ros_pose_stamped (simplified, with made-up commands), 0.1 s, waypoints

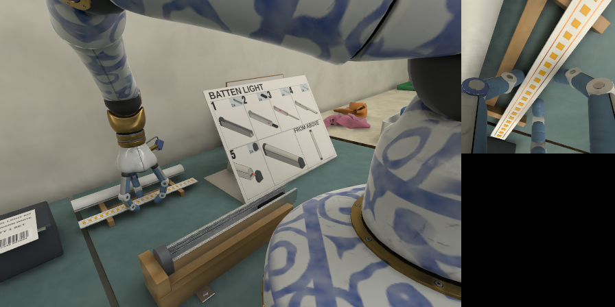R 545 -237 22, 0 1 -100, -77 64 1, 44, tips 0 -29 147, 26 16 146, -27 16 146. Base. Camera 218 228 351, 19 -90 -38, -98 -19 -5
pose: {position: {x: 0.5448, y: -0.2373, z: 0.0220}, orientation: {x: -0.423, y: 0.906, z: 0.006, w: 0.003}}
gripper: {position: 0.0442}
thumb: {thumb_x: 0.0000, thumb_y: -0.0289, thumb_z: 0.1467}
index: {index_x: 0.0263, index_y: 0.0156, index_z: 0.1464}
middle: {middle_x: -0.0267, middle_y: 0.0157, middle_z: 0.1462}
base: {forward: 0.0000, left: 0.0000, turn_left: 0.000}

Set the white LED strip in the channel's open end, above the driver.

pose: {position: {x: 0.5450, y: -0.2374, z: 0.0229}, orientation: {x: -0.423, y: 0.906, z: 0.006, w: 0.003}}
gripper: {position: 0.0249}
thumb: {thumb_x: 0.0000, thumb_y: -0.0260, thumb_z: 0.1465}
index: {index_x: 0.0211, index_y: 0.0121, index_z: 0.1466}
middle: {middle_x: -0.0251, middle_y: 0.0147, middle_z: 0.1463}
base: {forward: 0.0001, left: 0.0001, turn_left: 0.001}
